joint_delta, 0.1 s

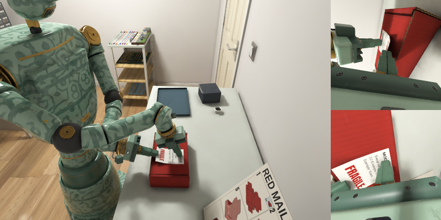R joints 71 5 -74 60 77 -87 -30, 608 -13 926, 32 10 -94, 89 31 34, 0. L joints 35 -12 -68 71 -15 -106 29, 518 -49 929, 90 30 -31, -30 -10 -95, 0. Torso joints 379. Base. Camera 767 -532 1552, -30 74 -60, 93 36 -3

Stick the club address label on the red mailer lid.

R497497499493495507495501 L500500500499500500500500 B500500500
